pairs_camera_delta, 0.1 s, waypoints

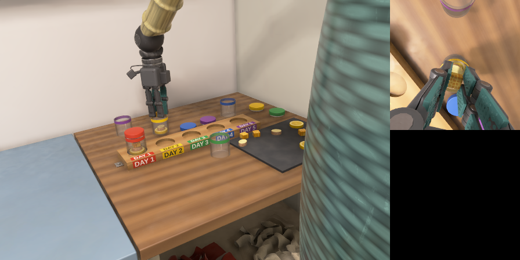R -119 -65 1092, 7 91 41, 32 -41 85, 20. Base. Camera 447, -8 -91 -40

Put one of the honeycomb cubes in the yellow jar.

position x=+0 y=+0 z=+0 rotation rx=+0.1 ry=+0.0 rz=+0.0 grip=+8 | base forward=+0 left=+0 turn_left=+0.0
